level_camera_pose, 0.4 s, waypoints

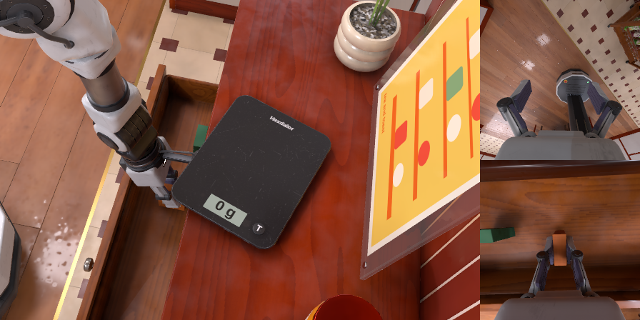R -35 932 456, 34 94 -7, -18 -1 -98, 18. L -334 606 1098, 0 100 0, 57 0 -82, 96. Camera 1658, 8 87 49, 100 -9 0
R491733364534594493482499402018 L416652525500600500557500418096

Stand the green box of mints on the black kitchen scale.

R491733364534594493482499402044
